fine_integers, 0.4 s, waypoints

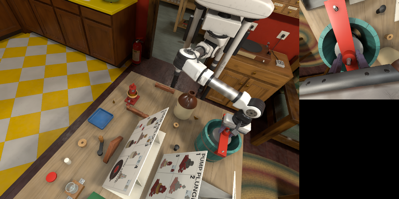R 723 200 969, 0 0 -100, -9 -100 0, 41. Base. Camera 1208 -118 1613, -62 -14 -77, -35 93 11
72271,20019,96850,-31353,1373,37,4093,0,0,0

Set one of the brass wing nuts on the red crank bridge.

72261,19950,97276,-31342,1389,36,5990,-16,8,-1
